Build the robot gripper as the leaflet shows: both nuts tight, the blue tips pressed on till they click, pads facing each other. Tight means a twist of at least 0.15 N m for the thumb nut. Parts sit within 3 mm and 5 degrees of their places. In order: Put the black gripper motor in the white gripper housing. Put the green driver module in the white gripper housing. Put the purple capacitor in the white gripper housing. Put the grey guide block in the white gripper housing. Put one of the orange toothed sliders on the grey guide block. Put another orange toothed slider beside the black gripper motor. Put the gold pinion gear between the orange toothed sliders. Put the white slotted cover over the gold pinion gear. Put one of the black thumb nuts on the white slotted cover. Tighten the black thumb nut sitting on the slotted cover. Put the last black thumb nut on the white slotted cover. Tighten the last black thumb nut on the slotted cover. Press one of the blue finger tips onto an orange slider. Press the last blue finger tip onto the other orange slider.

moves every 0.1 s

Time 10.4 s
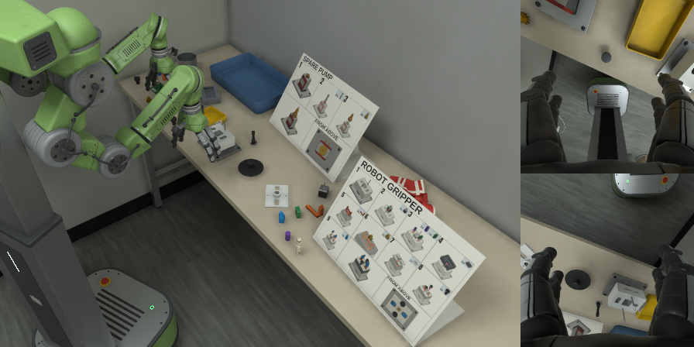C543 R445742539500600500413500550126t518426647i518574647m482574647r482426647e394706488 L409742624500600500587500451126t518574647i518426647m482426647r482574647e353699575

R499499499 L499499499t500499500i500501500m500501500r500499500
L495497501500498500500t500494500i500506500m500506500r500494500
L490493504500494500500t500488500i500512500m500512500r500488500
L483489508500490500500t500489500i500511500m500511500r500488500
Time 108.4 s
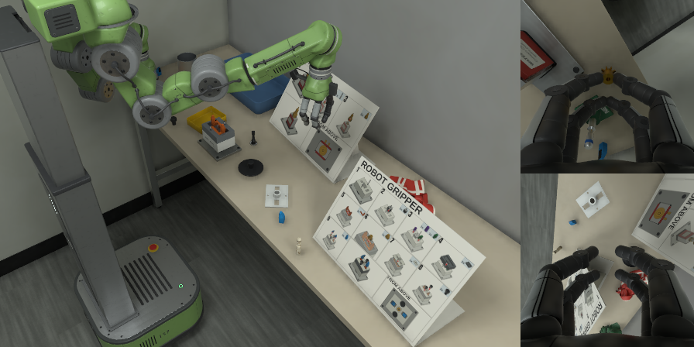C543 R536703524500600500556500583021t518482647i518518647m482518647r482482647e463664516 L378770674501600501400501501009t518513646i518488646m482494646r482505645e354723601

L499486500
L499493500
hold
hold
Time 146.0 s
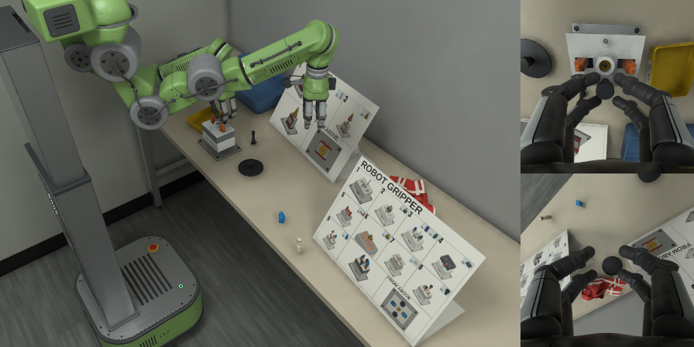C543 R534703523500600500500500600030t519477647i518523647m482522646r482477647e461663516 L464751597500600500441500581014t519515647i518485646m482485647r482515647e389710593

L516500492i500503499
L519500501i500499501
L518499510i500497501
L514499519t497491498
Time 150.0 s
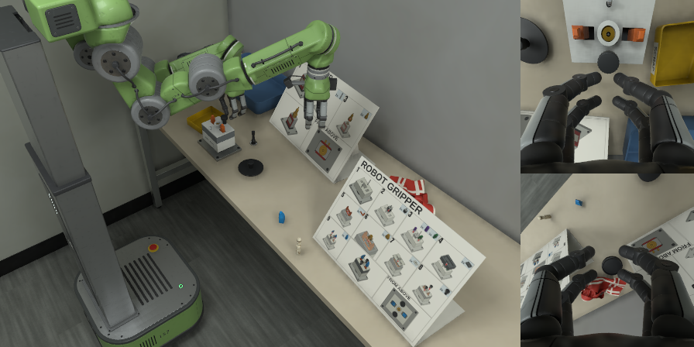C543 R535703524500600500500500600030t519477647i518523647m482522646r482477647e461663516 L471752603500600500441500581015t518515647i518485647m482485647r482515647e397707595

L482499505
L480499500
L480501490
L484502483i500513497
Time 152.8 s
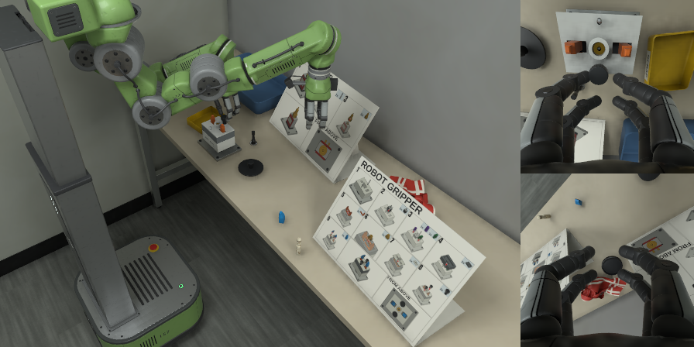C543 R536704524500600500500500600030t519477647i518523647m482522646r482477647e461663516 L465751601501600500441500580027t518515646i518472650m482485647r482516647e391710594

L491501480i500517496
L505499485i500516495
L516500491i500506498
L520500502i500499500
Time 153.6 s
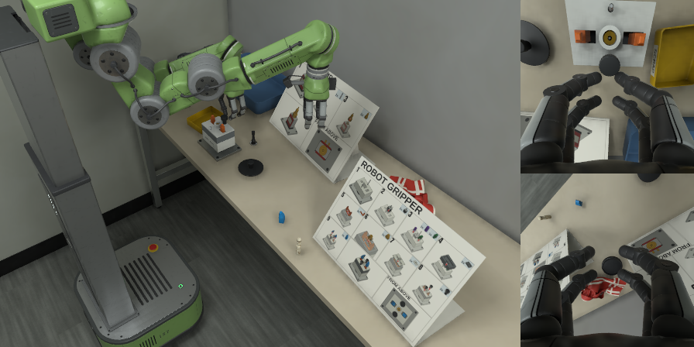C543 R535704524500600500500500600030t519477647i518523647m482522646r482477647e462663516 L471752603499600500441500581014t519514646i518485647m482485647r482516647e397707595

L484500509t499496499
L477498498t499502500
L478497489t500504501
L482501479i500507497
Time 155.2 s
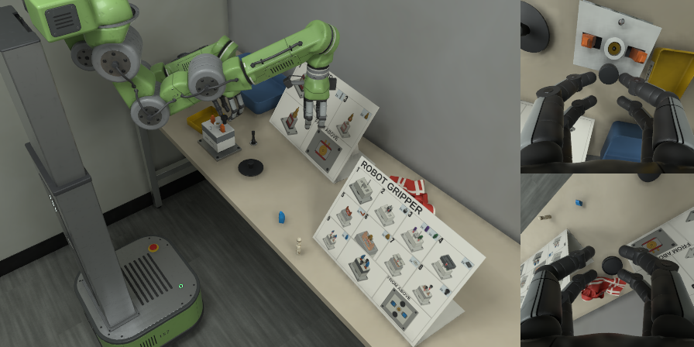C543 R534703523500600500500500600030t519477647i518523647m482522646r482477647e461663516 L467751601500600500422500563029t518523646i518478647m482478647r482522647e393710594

L495500500500488500500
L498501501
hold
L499499500500500500500
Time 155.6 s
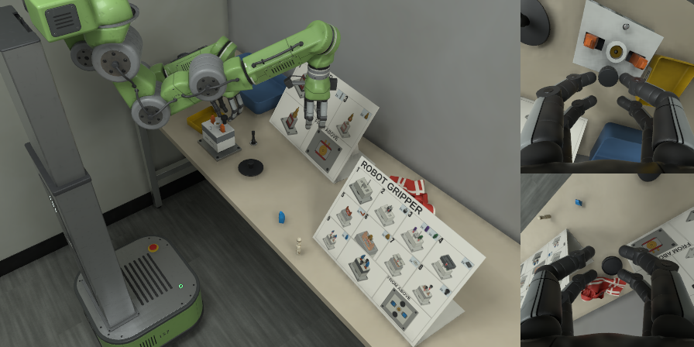C543 R535703524500600500500500600030t519477647i518523647m482522646r482477647e461663516 L467752601500600500417500556029t518523647i518478647m482478647r482522647e392710594

Lt500495500i500505500m500505500r500495500
hold
Lt500495500i500505500m500505500r500495500
Lt500499500i500502500m500505500r500494500
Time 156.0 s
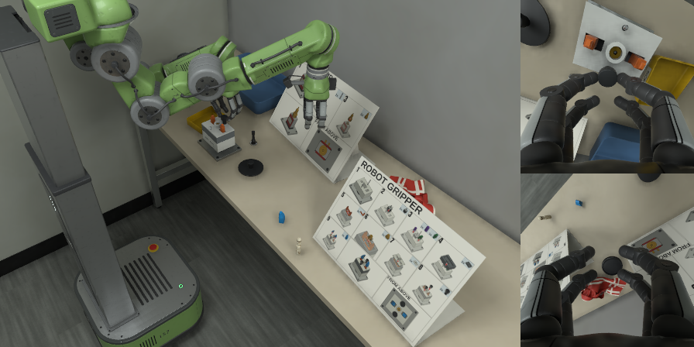C543 R535703524500600500500500600030t519477647i518523647m482522646r482477647e461663516 L467751601500600500417500556022t518519647i518481647m482483647r482517647e392710594

Li500501500m500505500r500494500
Lm500505500r500494500
Lm500505500r500494500
Lm500505500r500494500
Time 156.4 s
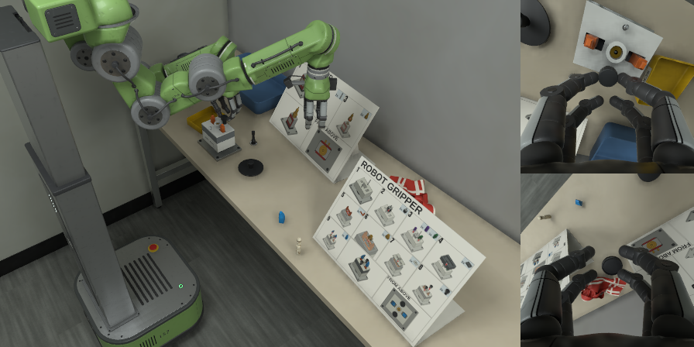C543 R535703524500600500500500600030t519477647i518523647m482522646r482477647e461663516 L467751601500600500417500556023t518520647i518481647m482489647r482510647e392710594

Lm500505500r500494500
Lm500505500r500495500
Lm500505500
Lt500487495i500519493m500516492r500484491
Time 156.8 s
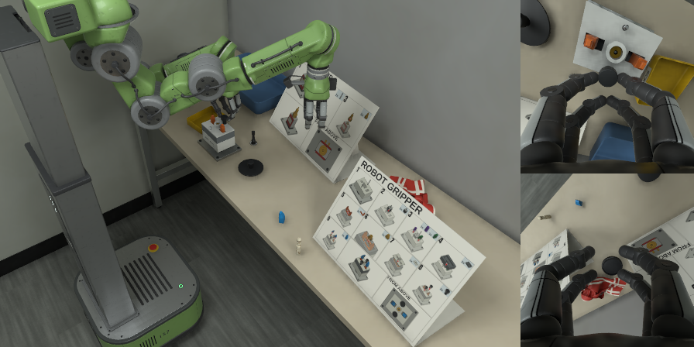C543 R535703524500600500500500600030t519477647i518523647m482522646r482477647e461663516 L467752601500600500417500556022t518519647i518481647m482493647r482506648e392710594

Lt500475488i500534482m500531479r500469478
Lt500467482i500544471m500540468r500459467
L499499500500503500500m500538469r500461468
L500499499500508500500m500538470r500461469
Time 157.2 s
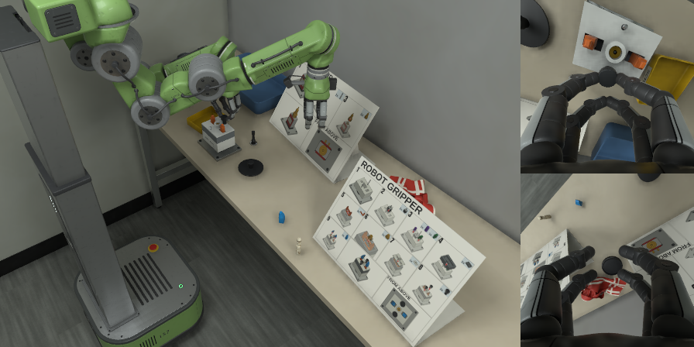C543 R535703524500600500500500600030t519477647i518523647m482522646r482477647e461663516 L467752601500600500419500559017t518517646i518484646m482495645r482504646e392710594

L500499499500513500500
L501499498500517500500
L501499498500519500500
L500499497500520500500
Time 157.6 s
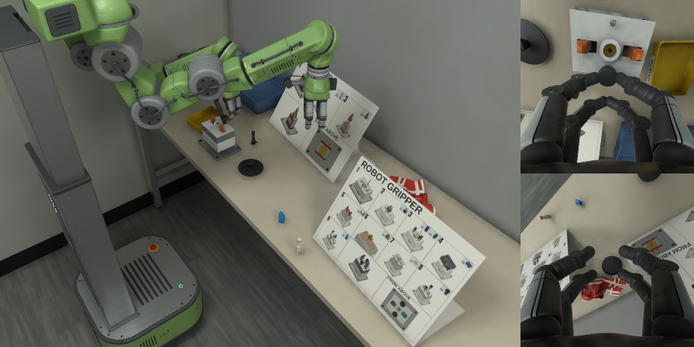C543 R535703524500600500500500600030t519477647i518523647m482522646r482477647e461663516 L468752600500600500437500578017t519517646i518483646m482495645r482504646e393709594

L500499497500520500500
L500499497499520500500
L499499497499520500500
L499499497500520500500
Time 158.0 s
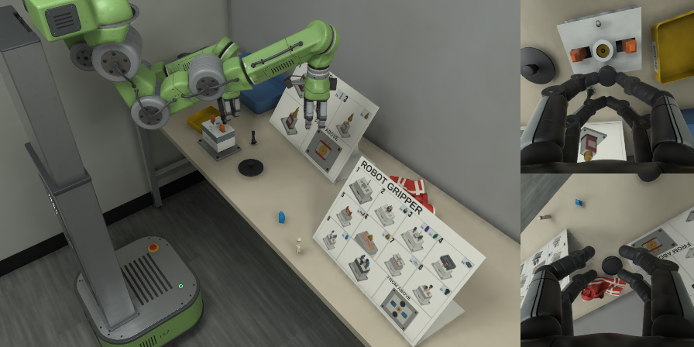C543 R535703524500600500500500600030t519477647i518523647m482522646r482477647e461663516 L469752599500600500462500593017t519516646i518483646m482495645r482504646e394709593

L499499497500520500500
L498499497500520500500
L498499497500519500500
L497499498500517500500
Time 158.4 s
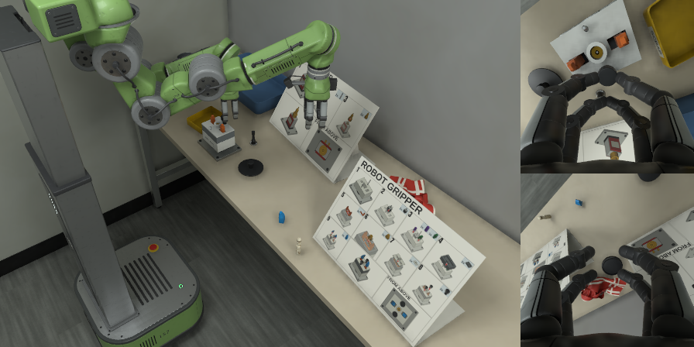C543 R535703524500600500500500600030t519477647i518523647m482522646r482477647e461663516 L469752598500600500489500599017t520516646i518483646m482495645r482504646e394708593

L497499499500512500500
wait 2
Lt499477488i501535481m500530479r500468478
L497499500500501500500t500492497i500513496m500512495r500488495
Lt500501500i500500501m500499500r500501500
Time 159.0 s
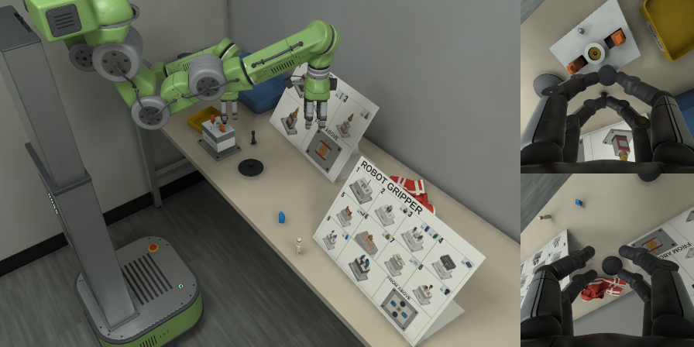C543 R535703524500600500500500600030t519477647i518523647m482522646r482477647e461663516 L469752597500600500496500600018t520517646i518483647m482494646r482504646e394708593

Li500499500
Lt499501499i500499499m500499499r500501499
Lt500502499i500499499m500499499r500501499
Lt500505500i500496499m500494500r500506500
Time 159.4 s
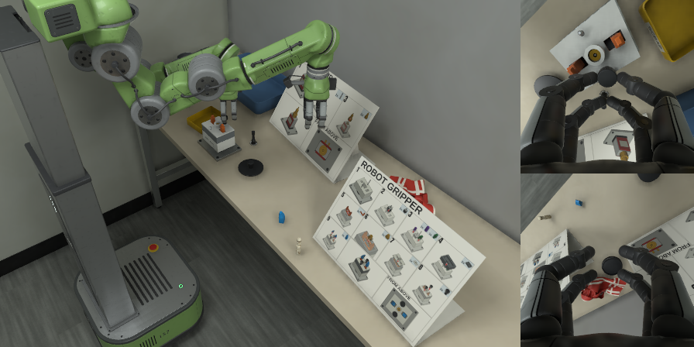C543 R535703524500600500500500600030t519477647i518523647m482522646r482477647e461663516 L469752597500600500497500600023t520519646i518480647m482492646r482507646e394708593

Lt499508501i500493500m500486501r500514501
Lt499505501i500494500r500514501
Lt499501500i500498500
L498498501t500497500i500502500m500496500r500505500
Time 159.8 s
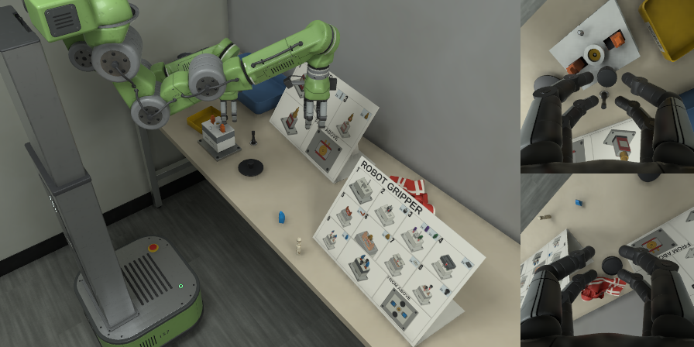C543 R535703524500600500500500600030t519477647i518523647m482522646r482477647e461663516 L469752597500600500497500600035t519526647i518474647m482479647r482520647e394708593

L498491501t500497500m500498500
L496484503500501500500t500502500i500498500m500495500r500505500
L487480514500506500500m500495500r500505500
L478479527500511500500
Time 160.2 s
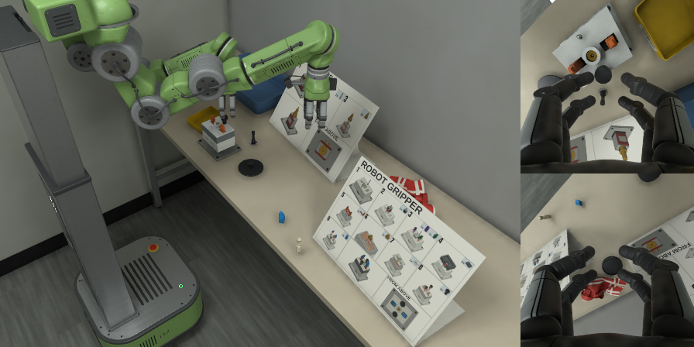C543 R535703524500600500500500600030t519477647i518523647m482522646r482477647e461663516 L467746600500600500501500600035t519526646i518474647m482475647r482525647e393706594

L471482536500514500500
L468485540500516500500
L467486542500516501500
L468486541500516501500
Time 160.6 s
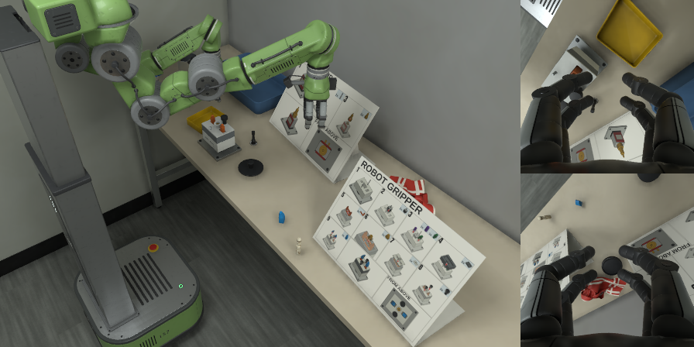C543 R535703524500600500500500600030t519477647i518523647m482522646r482477647e461663516 L454739617501600500523500597038t519527646i518473647m482473647r482527647e383702599

L468487541500517501500
L468487541501517501500
L468486541501516501500
L467486541501516501500
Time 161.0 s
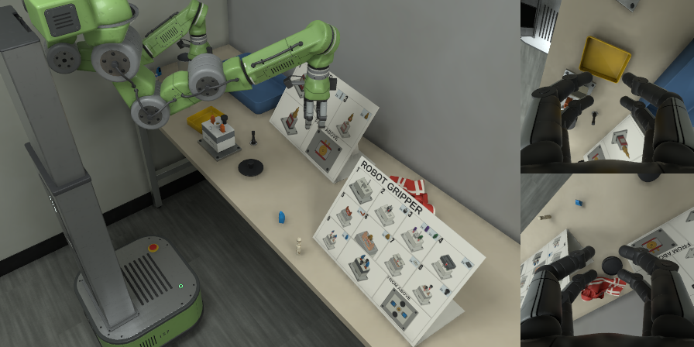C543 R535703524500600500500500600030t519477647i518523647m482522646r482477647e461663516 L441733635500600500546500589038t519527646i518473647m482473647r482527647e376696603

L466487542501517500500
L466489541500517500500
L464494540500517501500
L462499538501517501500
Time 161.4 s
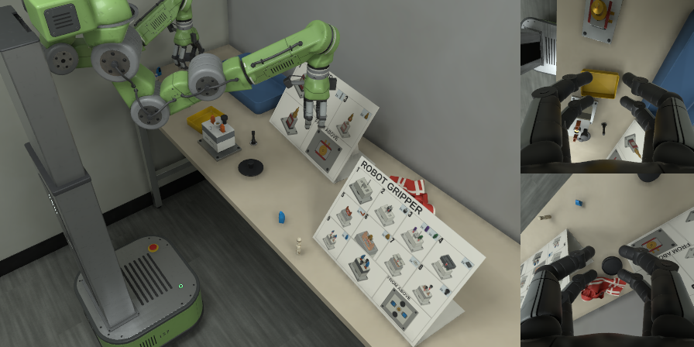C543 R535703524500600500500500600030t519477647i518523647m482522646r482477647e461663516 L427729653501600499567500574038t519527646i518473647m482473647r482527647e370691607

L461506535501517501500
L460512532501517500500
L459518528501517500500
L459522526501517501500
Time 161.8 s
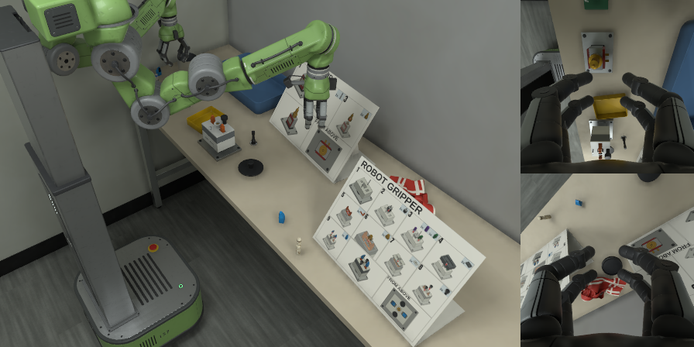C543 R535703524500600500500500600030t519477647i518523647m482522646r482477647e461663516 L411734667501600499584500554038t519527646i518473647m482473647r482527647e365691609

L459524525501516501500
L459524525501516500500
L459524524500516500500
L459524524501516500500
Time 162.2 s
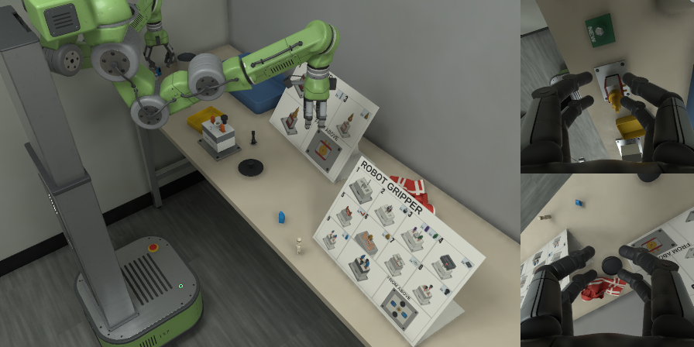C543 R535703524500600500500500600030t519477647i518523647m482522646r482477647e461663516 L393744679500600499595500531038t519527646i518473647m482473647r482527647e360695611

L460524524501516500500
L459524524501516500500
L459523524501516500500
L460524524501516501500
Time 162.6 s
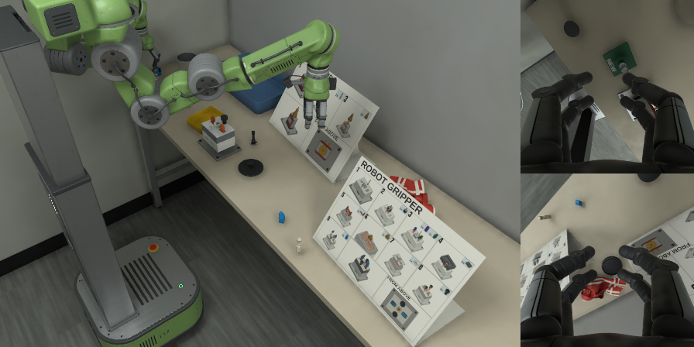C543 R535703524500600500500500600030t519477647i518523647m482522646r482477647e461663516 L376755690501600499600499507038t519527646i518473647m482473647r482527647e357697616

L461523524501516501500
L464521522501515500500
L472516516501511500500
L482510510502507500500
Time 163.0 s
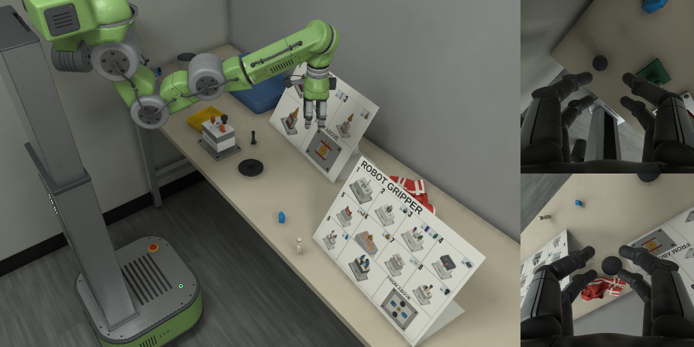C543 R535703524500600500500500600030t519477647i518523647m482522646r482477647e461663516 L361764699500600499599499486038t519527646i518473647m482473647r482527647e353698623

L491504505
hold
hold
hold
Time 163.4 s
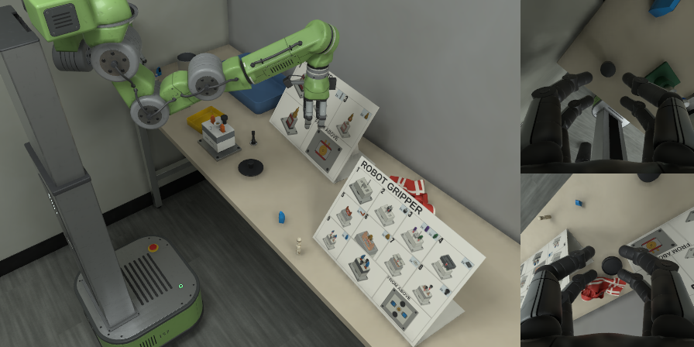C543 R535703524500600500500500600030t519477647i518523647m482522646r482477647e461663516 L359766701500600500599500483038t519527646i518473647m482473647r482527647e353698624

hold
hold
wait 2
L499499498
hold
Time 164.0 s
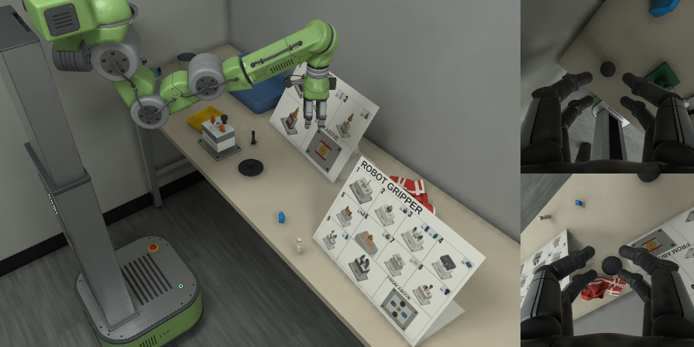C543 R535703524500600500500500600030t519477647i518523647m482522646r482477647e461663516 L359766700500600500599500483038t519527646i518473647m482473647r482527647e353698623

hold
hold
L500505499
L500512499499500501500
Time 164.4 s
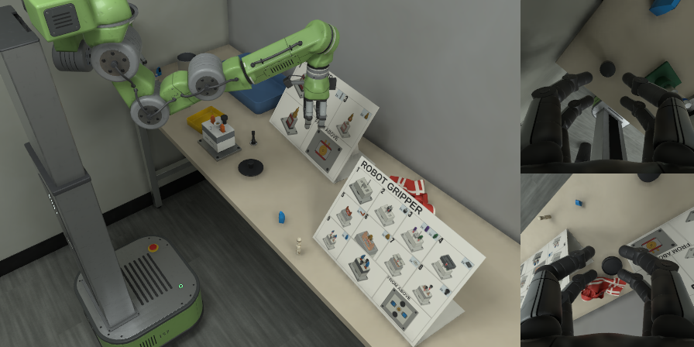C543 R535703524500600500500500600030t519477647i518523647m482522646r482477647e461663516 L359767700500600500599500483038t519527646i518473647m482473647r482527647e353699623

L500516499
L500518499500500500500
L500517499
L499513499
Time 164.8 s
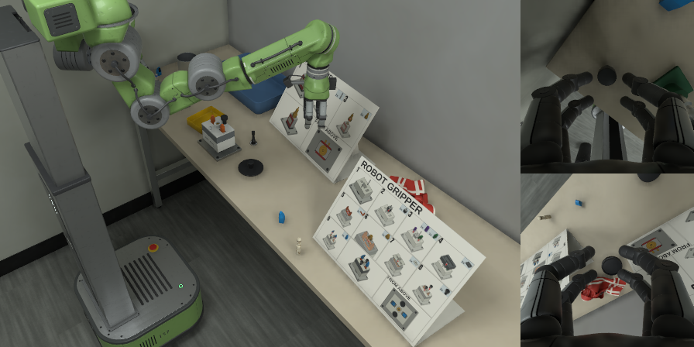C543 R535703524500600500500500600030t519477647i518523647m482522646r482477647e461663516 L359775700500600499599500483038t519527646i518473647m482473647r482527647e353701624

L499507499
hold
hold
Lt500498500i500503500m500503500r500497500
Lt500492500i500508500m500508500r500491500
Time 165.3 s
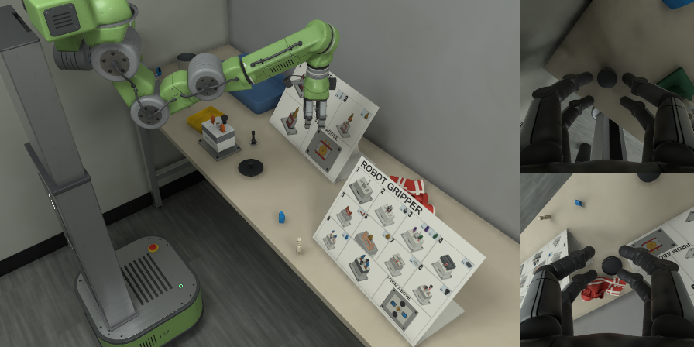C543 R535703524500600500500500600030t519477647i518523647m482522646r482477647e461663516 L359776700500600499599500483035t519525646i518474647m482474647r482526647e353702624

Lt500488500i500512500m500512500r500488500
Lt500488500i500512500m500512500r500488500
Lt500498500i500504499m500504499r500496499
Lt500494497i500512495m500508496r500491496
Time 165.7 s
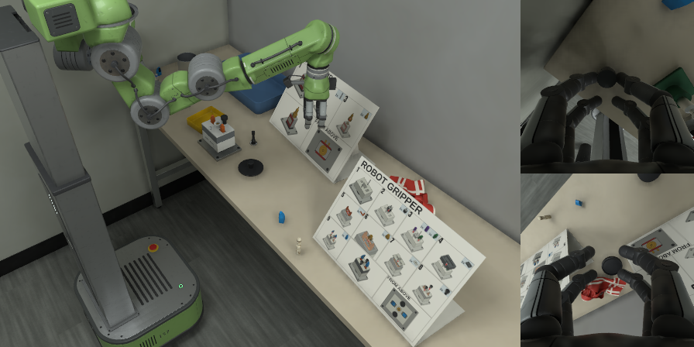C543 R535703524500600500500500600030t519477647i518523647m482522646r482477647e461663516 L359776700500600500599500483021t519517648i518481648m482485646r482514647e353702624

Lt500488493i500520490m500515492r500485492
Lt500485493i500522490m500517492r500483492
Lt500482493i500523490m500513494r500487494
L499494499i500522491
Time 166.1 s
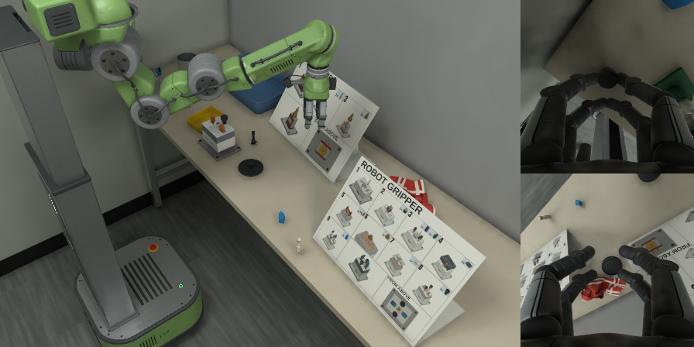C543 R535703524500600500500500600030t519477647i518523647m482522646r482477647e461663516 L359776700500600499599500483018t519517646i518483646m482494642r482505642e353702624

L499488499t500483493
L499481499
L499477500
L500479500
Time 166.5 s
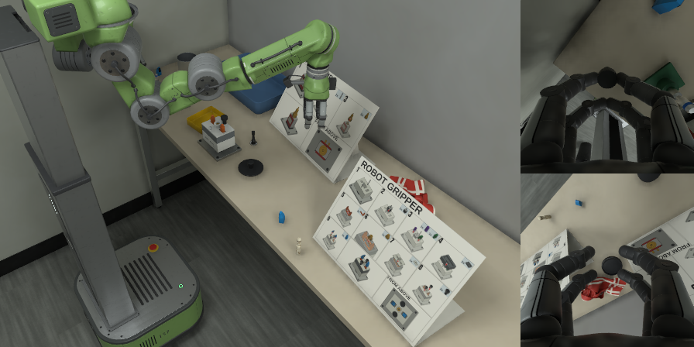C543 R535703524500600500500500600030t519477647i518523647m482522646r482477647e461663516 L359767700500600500599500483019t519517646i518482646m482494642r482505642e353699624

L500485500
L500492499
hold
hold
hold
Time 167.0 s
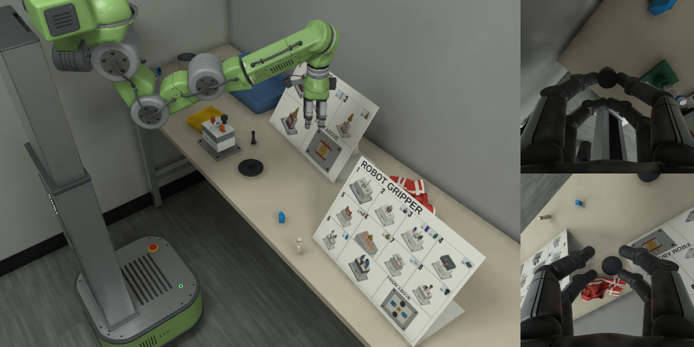C543 R535703524500600500500500600030t519477647i518523647m482522646r482477647e461663516 L359765700500600500599500483019t519517646i518482646m482494642r482505642e353698623

L506495497
L515489494500501500500
L527482491
L537477487500501500500
